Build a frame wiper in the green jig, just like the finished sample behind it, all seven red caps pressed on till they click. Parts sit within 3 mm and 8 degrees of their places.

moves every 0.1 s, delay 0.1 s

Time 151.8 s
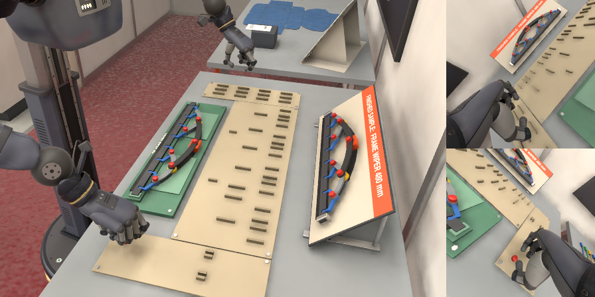C535 R450659390500600500600500490011t517529606i517566608m506543574r490540566l478539559e361565383 L515633549500600500414500551025t516480607i516425608m507456574r490460565l479461559e473555634

hold
R500506500
R500511500
R500512500
R500510501t500504500i501495499
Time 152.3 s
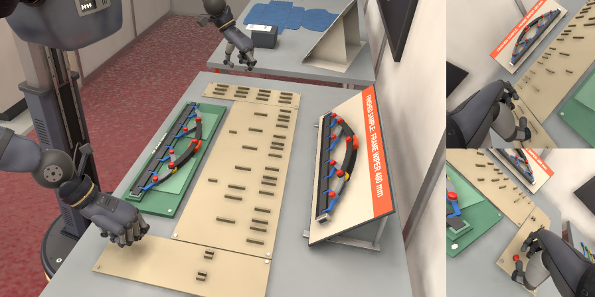C535 R450662390500600500600500490011t517529606i517566608m506543574r490540566l478539559e362566383 L515633549500600500414500551025t516480606i516425608m507456574r490460565l479461559e473555634

R500506500t500505500i501494500
R500503500
Ri500495500
Rt500501500i500495500
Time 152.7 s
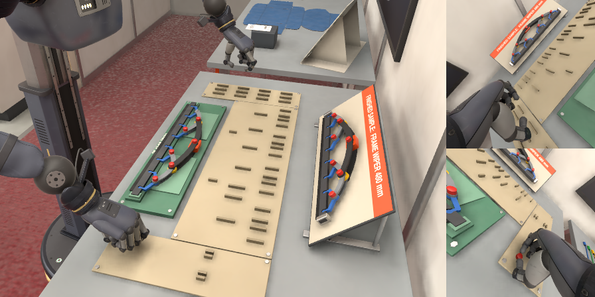C535 R450665390500600500600500490004t518533606i518560608m506543574r490540566l478539559e363568384 L515633549500600500414500551025t516480606i516425608m507456574r490460565l479461559e473555634

Rt500497500i500499499
Rt501500499i501497498m500500499r500500499l501501499
Rt501504497i501496496m500500497r500500497l501500497
Rl501501497
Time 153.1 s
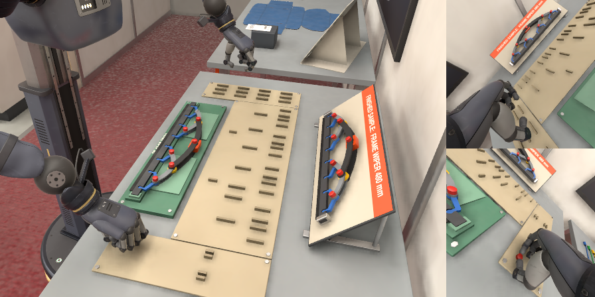C535 R450665390500600500600500490004t518532606i518558608m506543574r490540566l478539559e363568384 L515633549500600500414500551025t516480607i516425608m507456574r490460565l479461559e473555634

Rt500506497i501495498m500500497r500500497
Rt500505498i501494498m500500497r500500497l501500498
R500499500m500500497l500500498
R500494500i501493497m500500497r500500497l500500498
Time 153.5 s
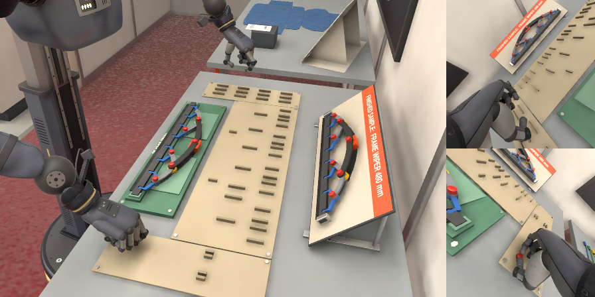C535 R450665390500600500600500490001t518534605i519558608m506543569r490540562l479539555e363568384 L515633549500600500414500551025t516480606i516425608m507456574r490460565l479461559e473555634

R501488503m500500497r500501497l500500498
R505483519
R509481537500501500500m500500497r500501497l500501498
R513484551e509509500
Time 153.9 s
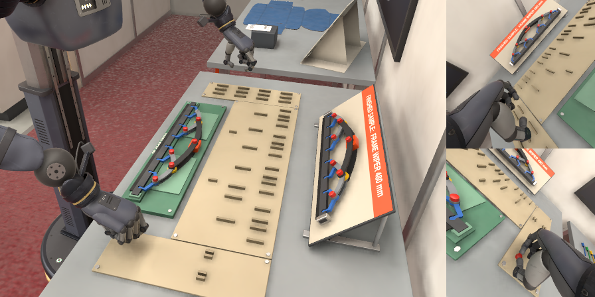C535 R451660394500600500600500490001t518534606i518558608m506543566r490541559l479540553e362566384 L515633549500600500414500551025t516480606i516425608m507456574r490460565l479461559e473555634

R515489558500502500500e516516500
R516492561500502500500m500501498r500501499l500501499
R515494561500502500500
R515496561500502500500
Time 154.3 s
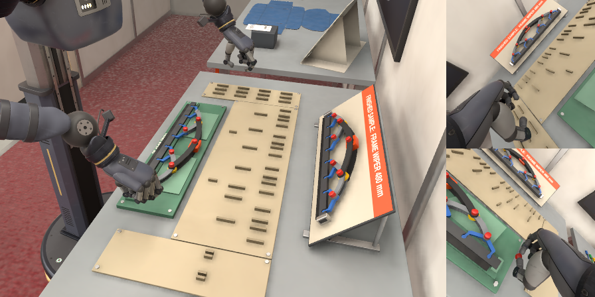C535 R457655418500600500599500488002t518534606i518558608m506544564r490541557l478541552e368573384 L516633549500600500414500551025t516480606i516425608m507456574r490460565l479461559e473555634

R516496561500502500500m500501500r499501499
R516497561500502500500e542539518
R515498562500502500500e545538524
R516498561e546538531
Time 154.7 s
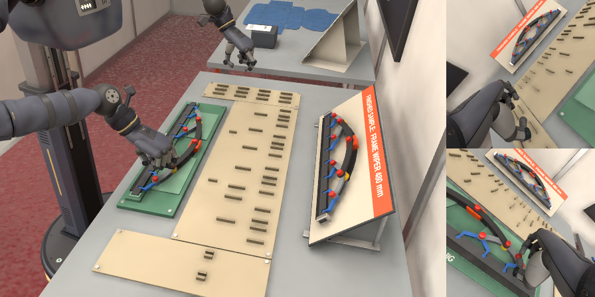C535 R463653445500600500599500484002t518534606i518558608m506545563r490542556l478541551e384590390 L515633549500600500414500551025t516480606i516425608m507456574r490460565l479461559e473555634

R515499561500502501500e545538538
R515500561e544535543
R515499562500502500500e543530548
R515500561e540525552
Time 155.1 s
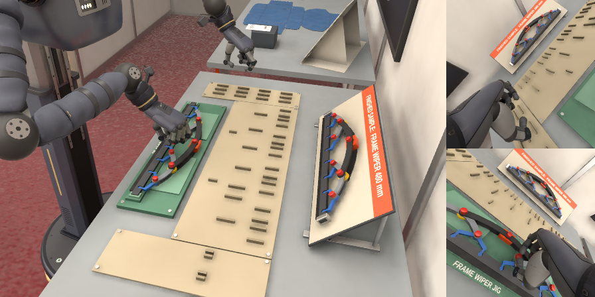C535 R470653472500600500598500482002t518534606i518558608m506545563r490542556l478541551e403606406 L515633549500600500414500551025t516480606i516425608m507456574r490460565l479461559e473555634

R515501561500502500500e536521555
R515502562500502500500t500502499i501496498m500500501r500500501e533516557
R515502561500502499500t499502499m500499502r500500502l501500502e529511558
R514502556e523506554
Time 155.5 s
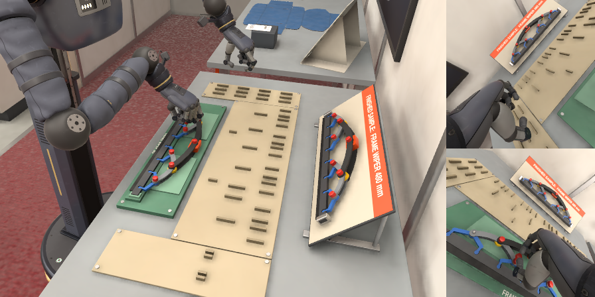C535 R476653499499600500598501479002t518534606i518558608m506545563r490542556l478541551e419615430 L516633549500600500414500551025t516480606i516425608m507456574r490460565l479461559e473555634

R512504549500501500500e517503547
R509505535500501500500t500504498i501495497m500500501e511501535
R505505522t501506497i501493496l500500499e506501522
R502503510i501492496m500500499r500500499
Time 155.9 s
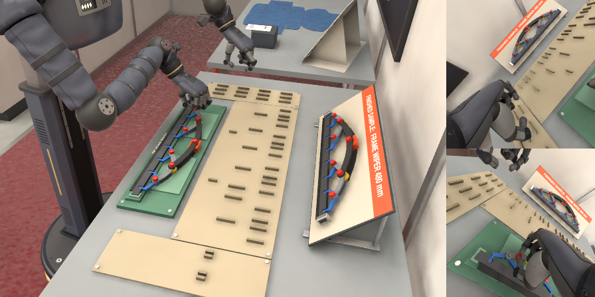C535 R481655520500600499597500477002t517534606i519558608m506544565r490542558l479541553e427617451 L516633549500600500414500551025t516480606i516425608m507456574r490460565l479461559e473555634

R501501503
R500500500
Rm500501499r500501499l500500499
hold
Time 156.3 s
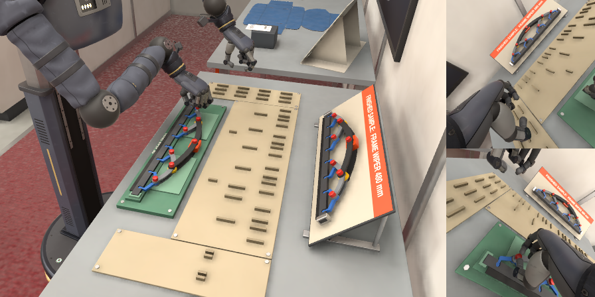C535 R482656523500600500597500477002t518534606i518557608m506545564r490543557l478541551e427617454 L516633549500600500414500551025t516480607i516425608m507456574r490460565l479461559e473555634

hold
R500501500498501503500
R500502500497501505500
R500503500498500504500
R499505499
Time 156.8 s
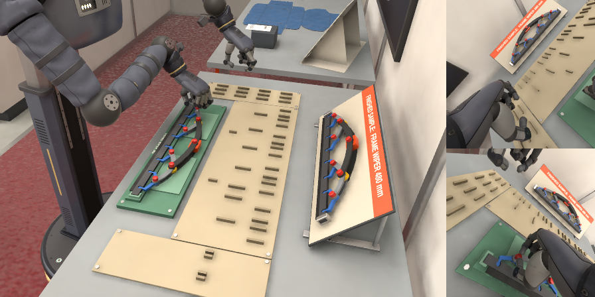C535 R482656523496600498597503476002t518534606i518557608m506545563r490543557l478541551e428617455 L515633549500600500414500551025t516480606i516425608m507456574r490460565l479461559e473555634

R499506499
R500507499
R500507500
R500508500
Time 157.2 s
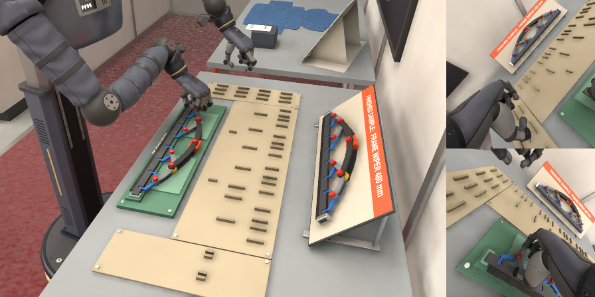C535 R482658522495600497597504476002t518534606i518557608m506545563r490543557l478541551e428617456 L515633549500600500414500551025t516480606i516425608m507456574r490460565l479461559e473555634

hold
hold
R500501499
R500497499
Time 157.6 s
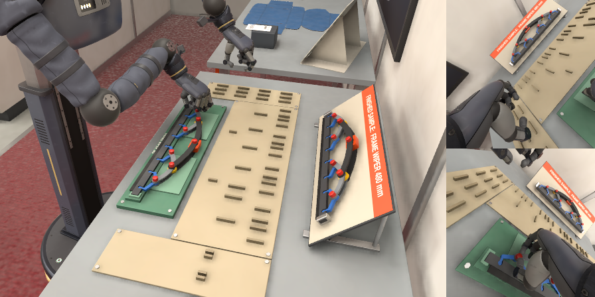C535 R482658523495600497597504476002t517534605i518558608m506545563r490543557l478541551e428617456 L515633549500600500414500551025t516480606i516425608m507456574r490460565l479461559e473555634

R500496500499500500500
hold
hold
hold
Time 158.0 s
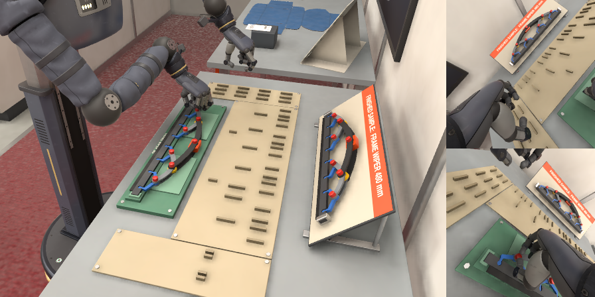C535 R482657522495600496597504476002t518534606i518557609m506545563r490543557l478541551e428617456 L516633549500600500414500551025t516480607i516425608m507456574r490460565l479461559e473555634

hold
R500501500t500504498i501495497
R500502500t500501499i500498499
Rt500499500i500501500
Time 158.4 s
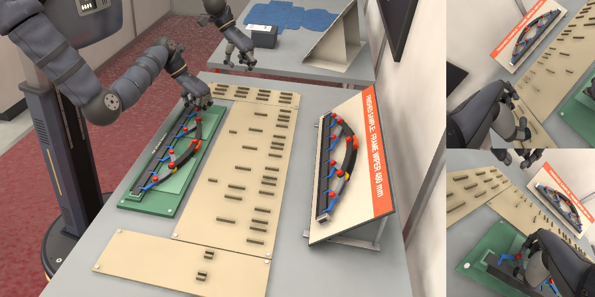C535 R482657522495600496597504476002t518534606i518557609m506545563r490543557l478541551e428617456 L516633549500600500414500551025t516480606i516425608m507456574r490460565l479461559e473555634

R500499499t500497501i500503500
R500494500t500496500i500504500
R499488500t500498500m500499502r500499501l500499501
R496475499t499491499i498510499m500499505r500499502l501499504e507494498
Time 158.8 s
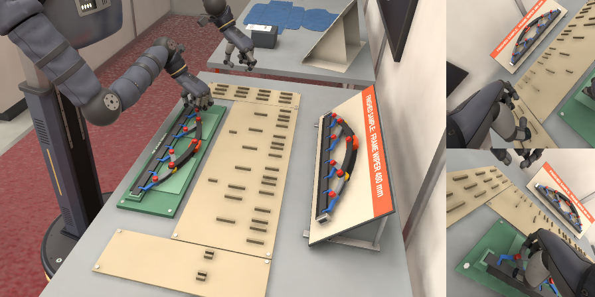C535 R482656522495600496597504476007t518531607i518561609m506545563r490543557l478541551e428617456 L516633549500600500414500551025t516480606i516425608m507456574r490460565l479461559e473555634

R492463497t498487502i498516499m500498507r500497504l500499503e509492496
R486461494t497488501m500499507r500498506l501499506e509492494
R480467492t499493500m500500506r500499505e511490489
R480478492r500500504l501499504e508493490
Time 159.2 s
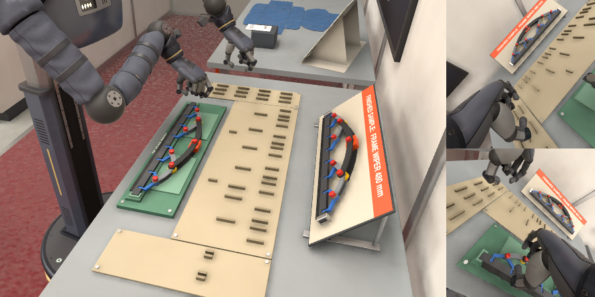C535 R477641521496600497597504476026t515518608i516576608m506543571r490540562l478540556e433613453 L516633549500600500414500551025t516480607i516425608m507456574r490460565l479461559e473554634

R485489493e501498493
R492496496r500500502e499501497
R497499499l500500501
hold
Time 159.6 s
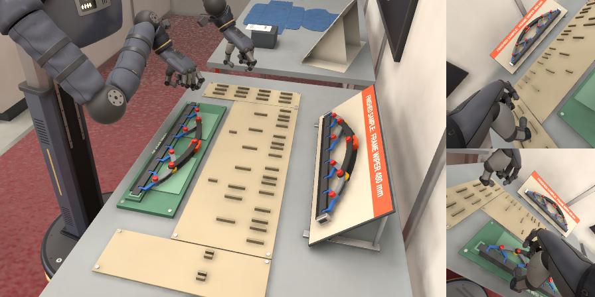C535 R472637518495600496597504476028t516517607i516577608m506544574r490540565l479539559e433613451 L515633549500600500414500551025t516480606i516425608m507456574r490460565l479461559e473555634

hold
hold
hold
hold
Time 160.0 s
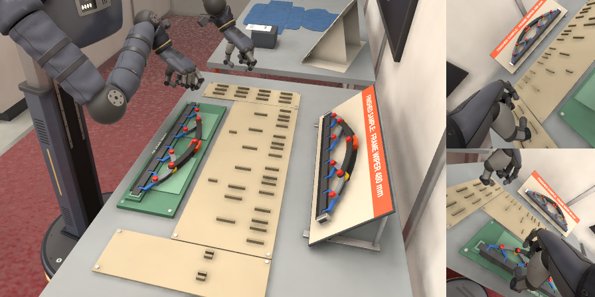C535 R472637518495600496597504476028t516517607i516577608m506544574r490540566l478539560e433613451 L516633549500600500414500551025t516480607i516425608m507456574r490460565l479461559e473555634

hold
hold
hold
hold
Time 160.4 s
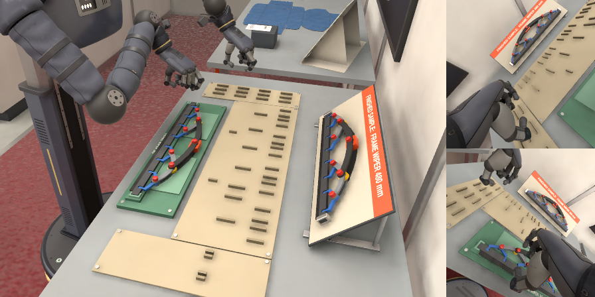C535 R472637518495600496597504476028t516517607i516577608m506544574r490540566l478539560e433613451 L516633549500600500414500551025t516480607i516425608m507456574r490460565l479461559e473555634

done
